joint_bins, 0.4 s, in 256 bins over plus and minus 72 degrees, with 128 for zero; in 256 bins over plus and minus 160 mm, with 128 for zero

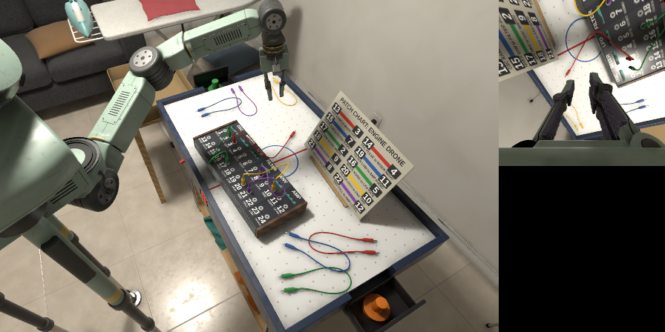R joints -25 108 78 65 76 102 92, 832 -116 1017, 5 -9 -99, -69 71 -10, 26. Torso joints 605. Base. Camera 151 -593 1660, 47 41 -78, 66 -75 0

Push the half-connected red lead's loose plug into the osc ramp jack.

150 119 139 97 139 126 183 54 128 128 128 128
